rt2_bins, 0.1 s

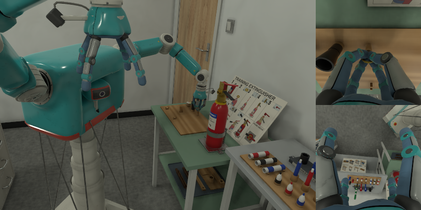R 421 -370 538, 0 0 -100, 0 100 0, 126, tips 0 -73 123, 72 0 123, 0 72 123, -72 0 123. L 424 573 59, -1 1 -100, 100 -9 -1, 0, tips 0 5 123, 9 0 123, 0 -7 123, -9 0 122. Base. Camera 682 -753 683, -34 84 -42, 92 39 4

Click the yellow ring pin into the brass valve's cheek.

0 128 128 128 128 128 128 0 128 128 128 128 128 128 128 128 128 128 128 128 128 128 135 128 128 128 254 128 126 127 126 128 126 128 130 126 130 128 126 128 128 128
